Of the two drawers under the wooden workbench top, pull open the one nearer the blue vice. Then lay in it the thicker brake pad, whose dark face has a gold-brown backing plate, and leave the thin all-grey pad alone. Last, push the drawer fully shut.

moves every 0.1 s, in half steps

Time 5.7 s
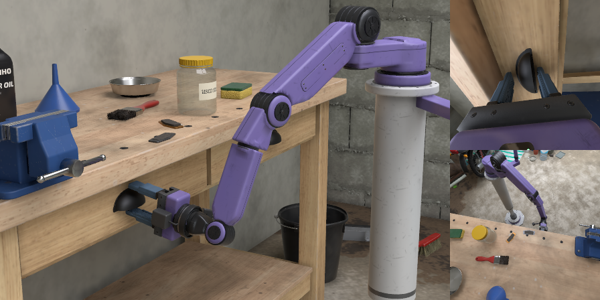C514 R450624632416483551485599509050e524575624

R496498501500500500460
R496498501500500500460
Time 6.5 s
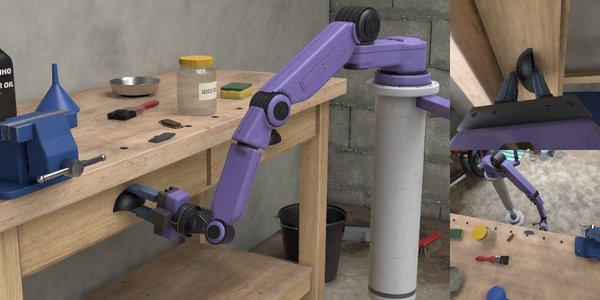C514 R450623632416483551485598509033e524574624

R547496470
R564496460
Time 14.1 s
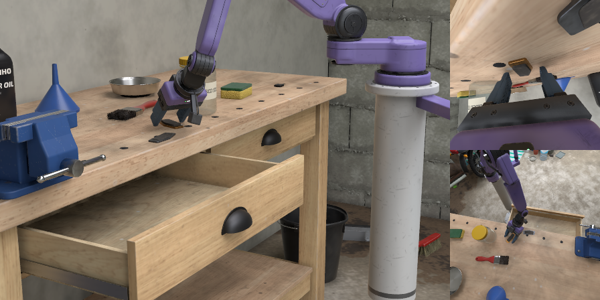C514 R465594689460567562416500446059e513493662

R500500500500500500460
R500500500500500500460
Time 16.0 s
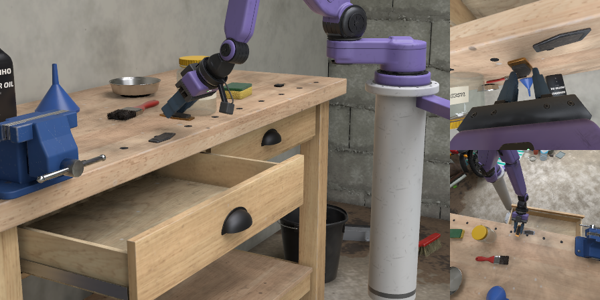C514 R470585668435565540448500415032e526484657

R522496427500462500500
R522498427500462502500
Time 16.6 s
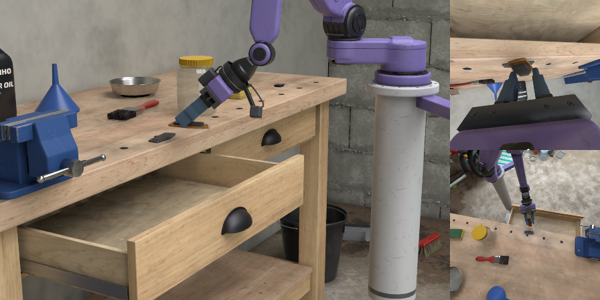C514 R478586644424564509488500401032e532483649

R514522437500462498500
R507532440500462498500
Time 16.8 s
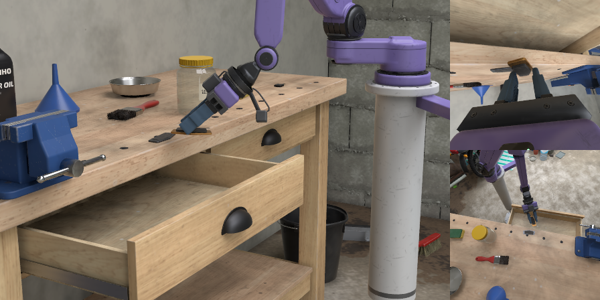C514 R479588637424564498503500400032e532485647

R498542444500464498500
R489554452501464496500
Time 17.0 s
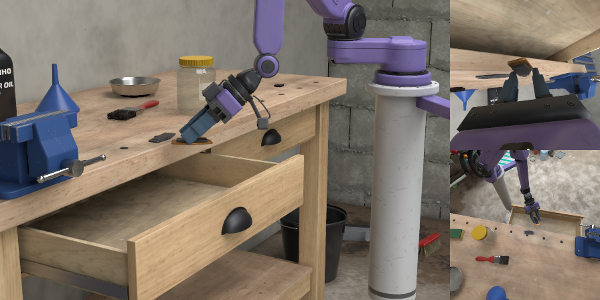C514 R479593631425565488517500401032e530489645

R484566459501464496500e462560505
R478582466501466496500
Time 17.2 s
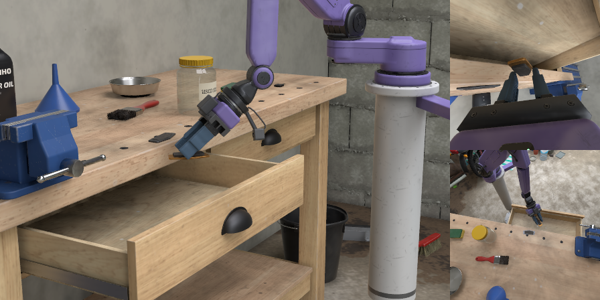C514 R477600626428566478530501405032e525496645

R476594471500470498500
R481600479500476498500
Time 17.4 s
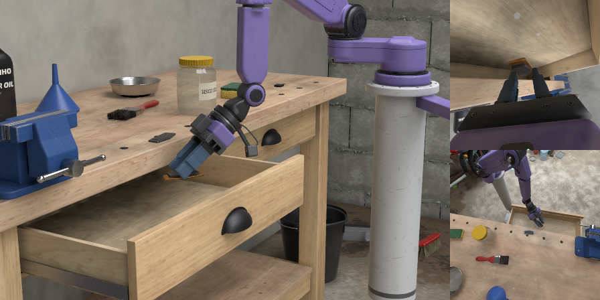C514 R475610622432567470541501409032e520505645

R487600484500484498500
R494584490498492500500
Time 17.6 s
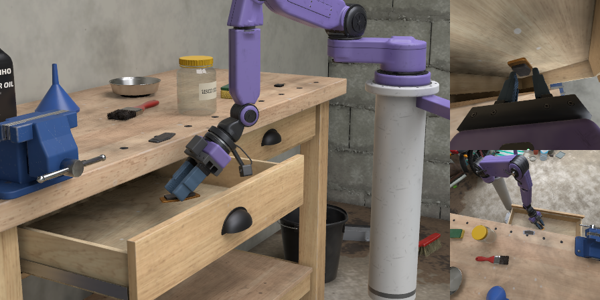C514 R473622621434567466547501412032e515516644

R497566495
R500548500
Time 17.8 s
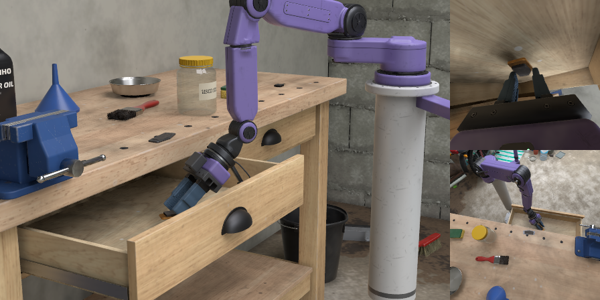C514 R473629620435567464548500412032e514524643

R500532500
R500516500
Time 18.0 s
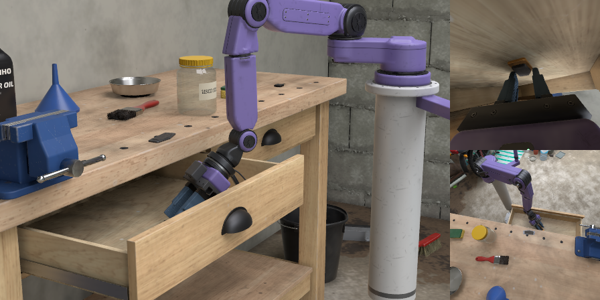C514 R473633620435567464548500412032e513528643

hold
hold
R501502502500500498520
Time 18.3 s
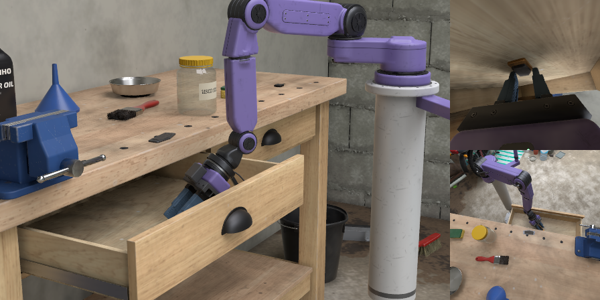C514 R473633620435567464548500412032e513528643

hold
R501502502502500500500
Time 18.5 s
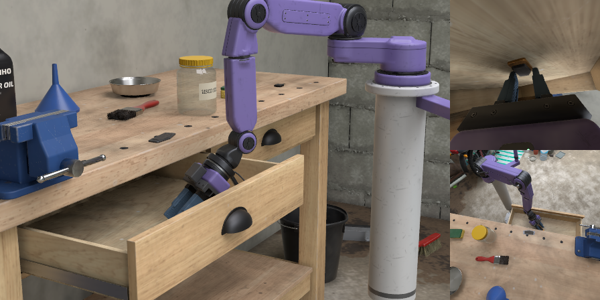C514 R473633620435567464548499412032e513528643

hold
hold
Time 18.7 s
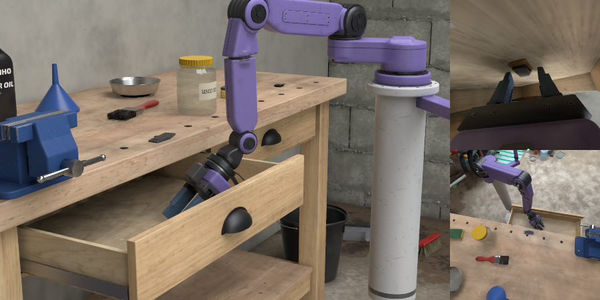C514 R473634620435567464548500412052e513528643

hold
R498488500
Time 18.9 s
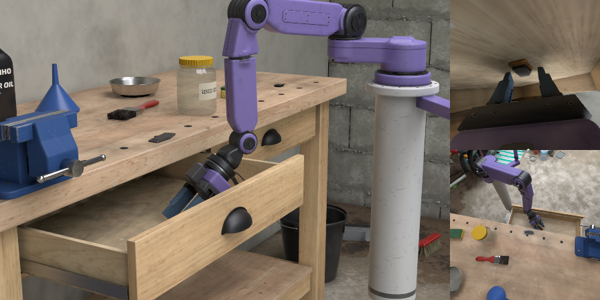C514 R473633620435567464548500412052e513528643

R498464500500498500500
R500438500
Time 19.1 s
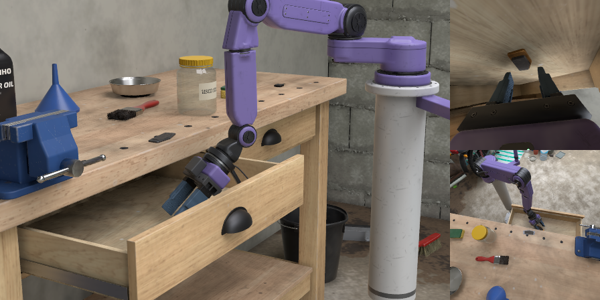C514 R473628620435567464549500413052e513525643

R501416502502500500500
R512408501502504499500
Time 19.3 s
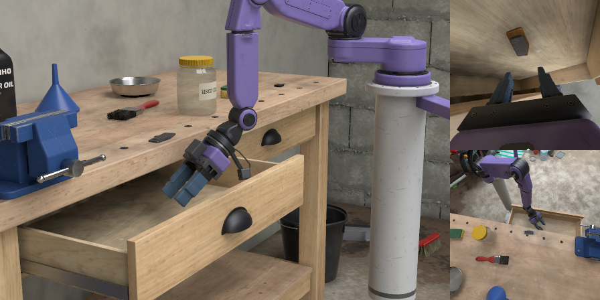C514 R473618620435567465548501412052e515515645

R530412495502510500500
R551426484500518502489
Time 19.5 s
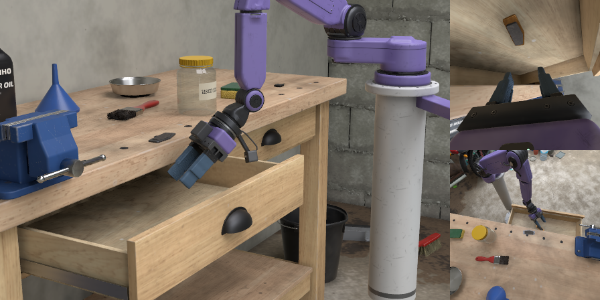C514 R478609620433567468544501410052e520505644

R572446475499526504500
R585466472499528504477
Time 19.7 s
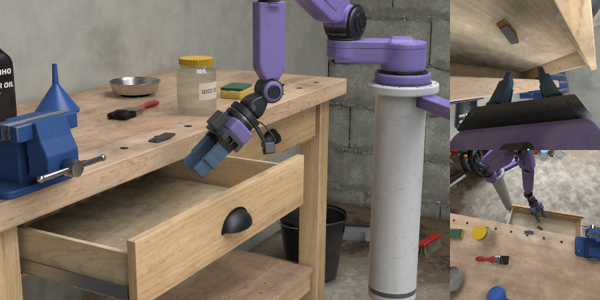C514 R484605617431567473537501407052e528499638

R592478472499528504500
R594486472501530504484e595490417
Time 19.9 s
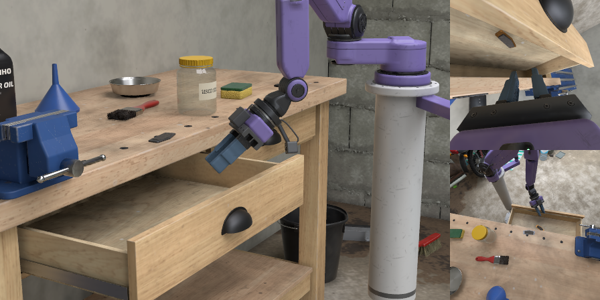C514 R494602614427566480527501404029e537497628

R595492474501530504500
R596504479500530502490
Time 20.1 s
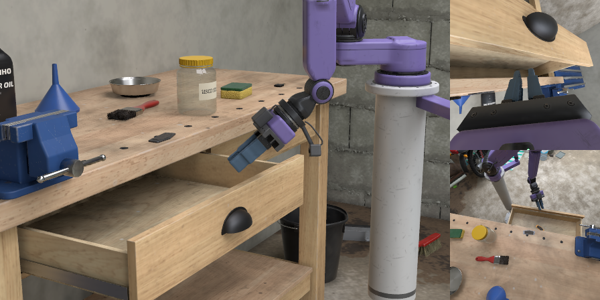C514 R507601611424565491514502401003e548497619

R593520484498532501500
R584542494497534503495
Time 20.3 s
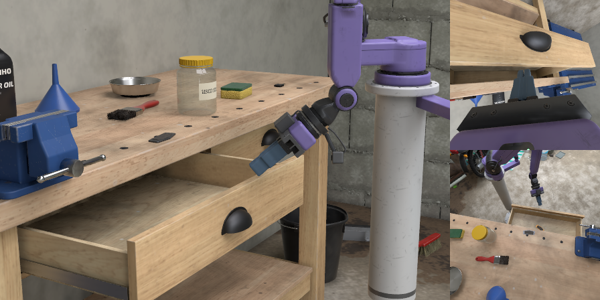C514 R517604609423564499501501400000e558499610

R568566507499534504500
R549584519501534502500
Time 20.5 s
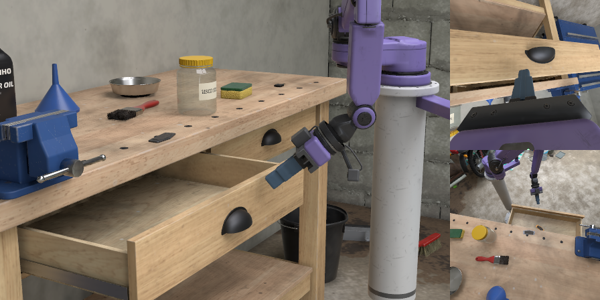C514 R524612611423563509489500401000e567507602

R531592524501532502500
R512588528500528502500
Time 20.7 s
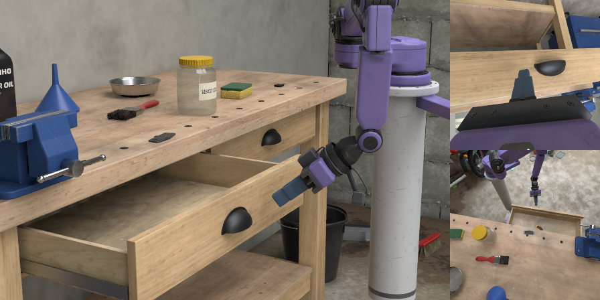C514 R527623613423561519477501403000e570518596

R493576529499524504500
R481558528501516502500
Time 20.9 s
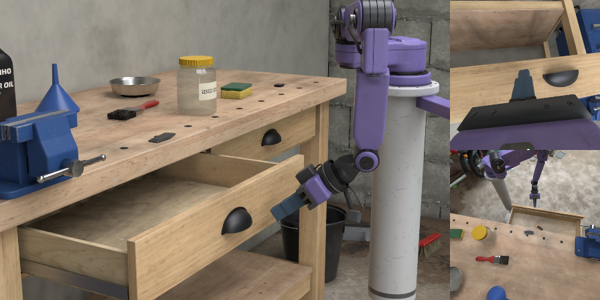C514 R525630617424560525469500405000e569527593

R474540522500506500500
R478522513
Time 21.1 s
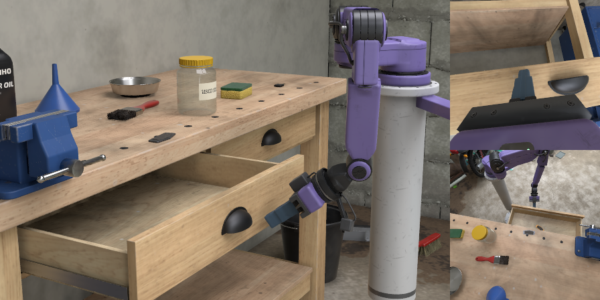C514 R522634619424560526467500406000e565533593

R490508506
R498502501
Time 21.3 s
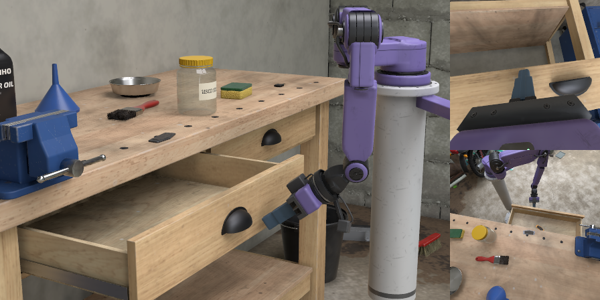C514 R522635619425560526467500405000e564534594

R500500500
hold
R496500501
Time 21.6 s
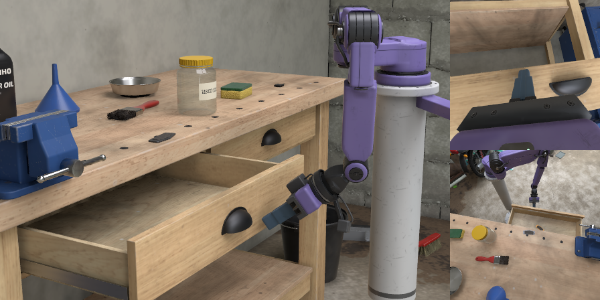C514 R522635619425560526468500405000e564534594

R488500505
R481500512501500502500
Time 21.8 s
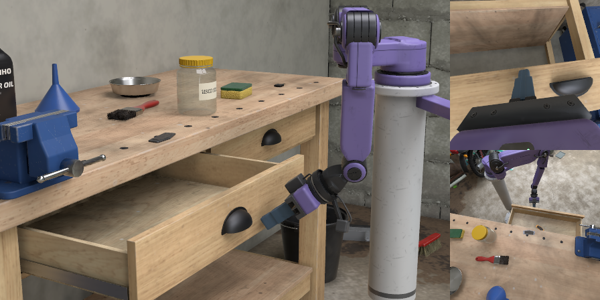C514 R521635620425560526468500405000e563533595

R470500519
R447500532503502505500
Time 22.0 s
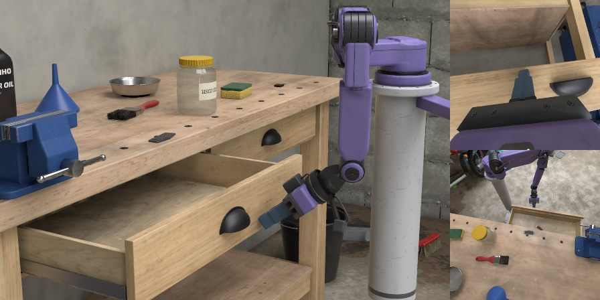C514 R519635621424560526468500405000e561534595

R427500544502502509500
R413500552503500511500
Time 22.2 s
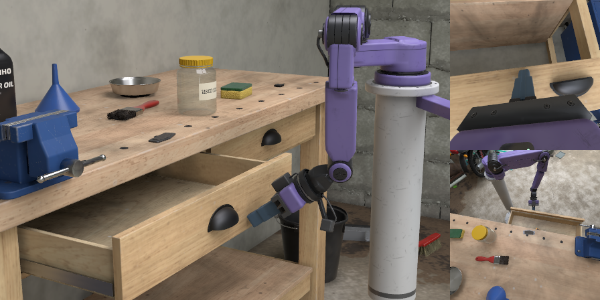C514 R512635625423558527467500406000e553535599

R405500557504500509500
R403500558504500509500
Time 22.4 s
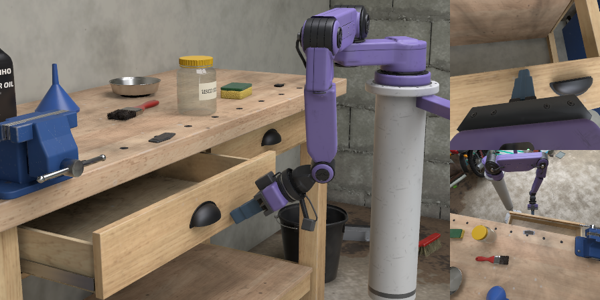C514 R503635631421555527467500405000e543537605

R403500558503500511500
R403500558503500511500
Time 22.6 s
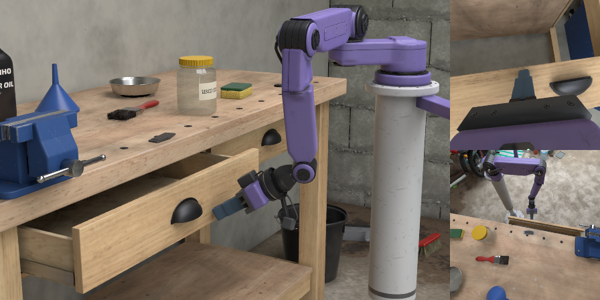C514 R493635636419552528468500405000e534539612

R402500560503500511500
R405500559502502509500
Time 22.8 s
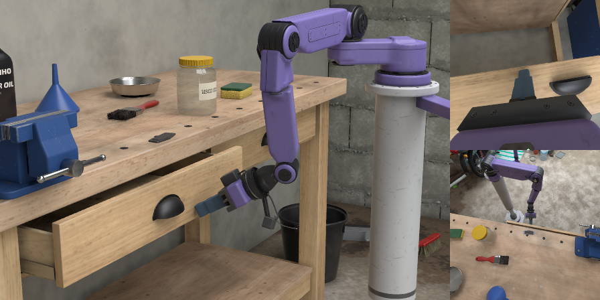C514 R483635642417548528468500405000e525540620

R408500555502502507500
R420500548
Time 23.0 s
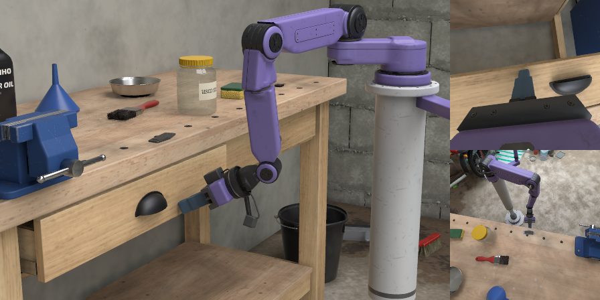C514 R474635648416546529468500405000e518541628

R439500538
R456500526
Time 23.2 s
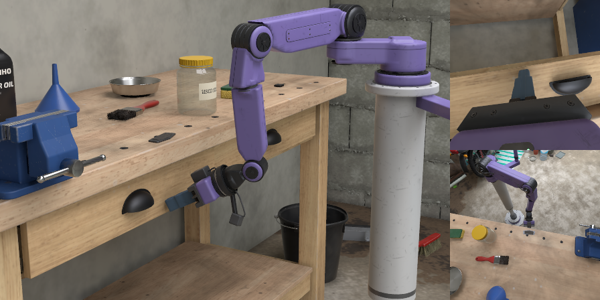C514 R467635652416546529468500405000e514541634

R470500519
R478500515e494500525
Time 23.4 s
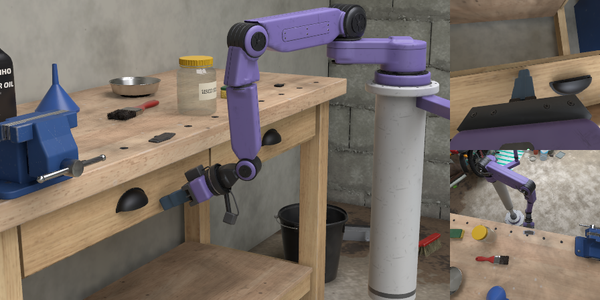C514 R465635653416546529468500405000e512541637

R480500514
R483500510
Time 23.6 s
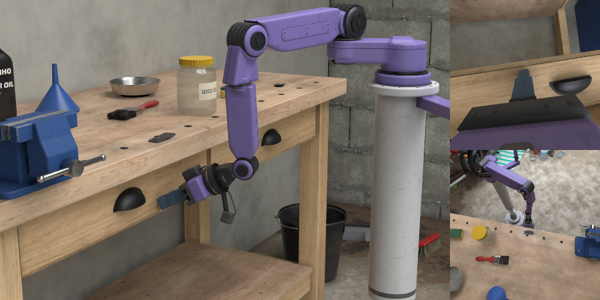C514 R464635654416546529468500405000e512541639

hold
hold
R510500494500502502519
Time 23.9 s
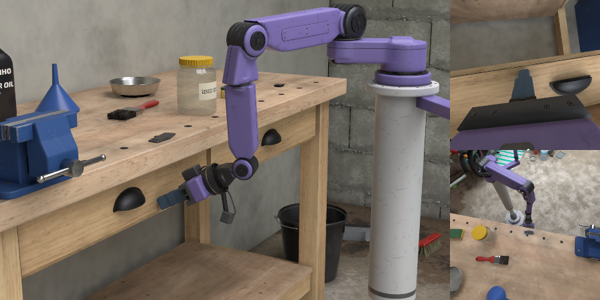C514 R463635654416546529468501405000e512541639

R536498480500500500540
R564492460497498495540
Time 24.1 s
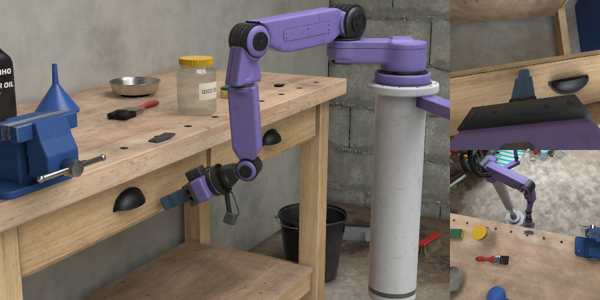C514 R467635652416546529467500405000e514541635

R575480455496500491540
R578474452497500487540
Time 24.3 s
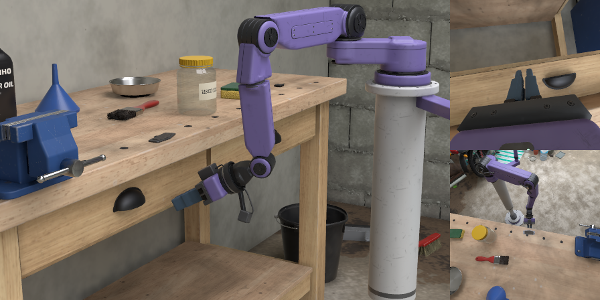C514 R475633647417549528468500405025e519537628

R573472456495500486540
R556474467495500488540
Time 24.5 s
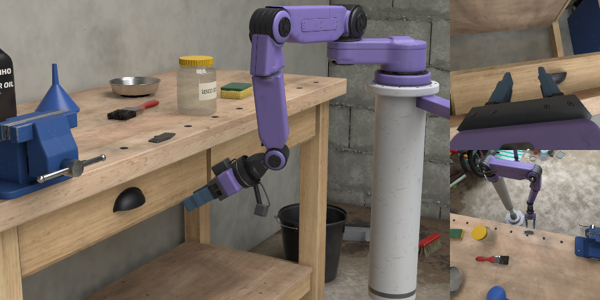C514 R483630642420554527468500405064e525532622

R538482479498502491530
R519492488
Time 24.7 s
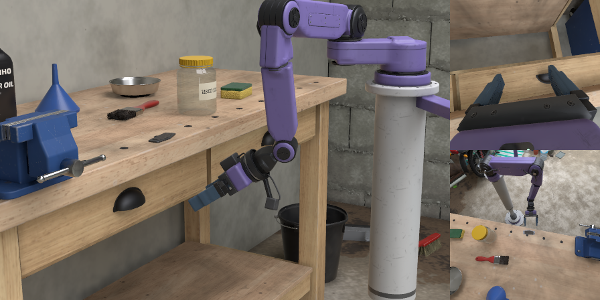C514 R488627640422557527467500405094e528528619

R505498495500500498500
hold
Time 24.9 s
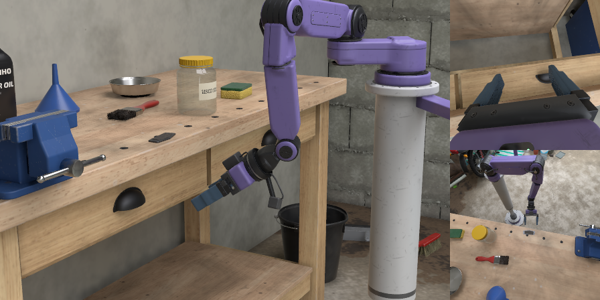C514 R489627639422557527467500406094e529527618

hold
hold
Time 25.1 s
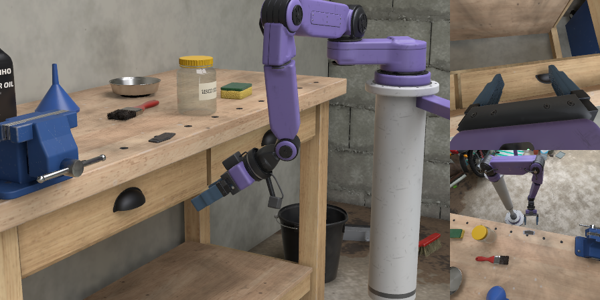C514 R489627639423557527467500405094e529527618

hold
hold
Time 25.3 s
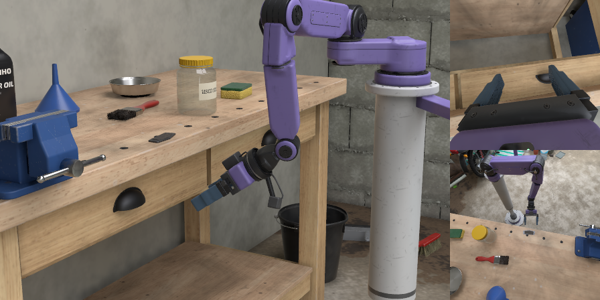C514 R488627639423557527467500405094e529527618

hold
hold
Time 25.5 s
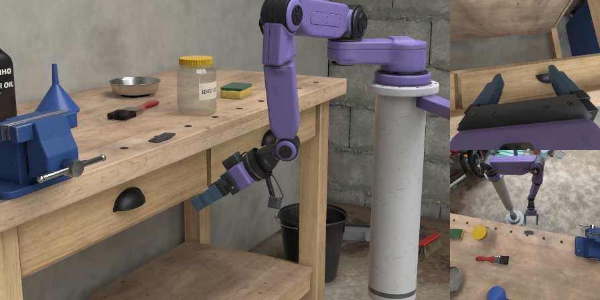C514 R488627639423557527467500405094e529527618

hold
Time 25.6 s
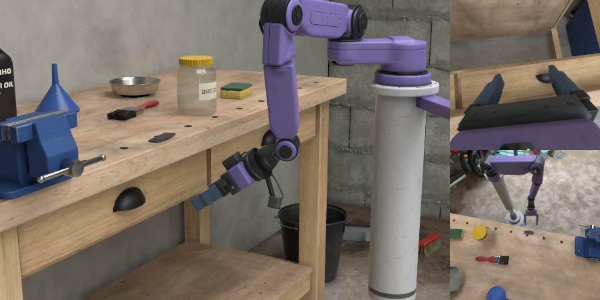C514 R488627639423557527467500405094e529527618

hold
hold
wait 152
done
